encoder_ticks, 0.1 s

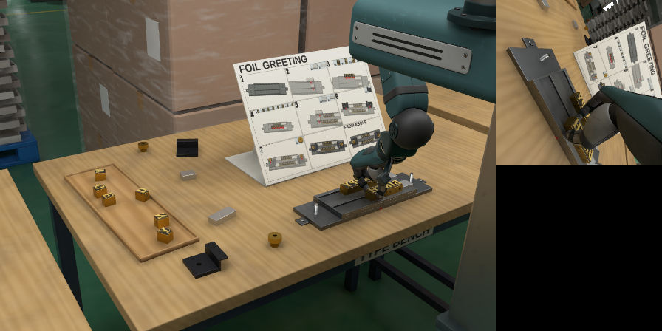R joints 20 93 124 -79 -34, 324 -103 891, 4 -38 -93, 99 12 0, 11, tips 15 28 124, 15 64 126, 6 44 66. Torso joints 969. Base. Camera -409 705 1450, 76 -49 -43, -54 -84 1
2275,3111,3454,1145,1660,11,15,28,124,15,64,126,6,44,66,969,0,0,2048

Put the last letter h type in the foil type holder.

2277,3114,3450,1144,1657,0,16,32,124,16,60,125,6,44,66,969,0,0,2048
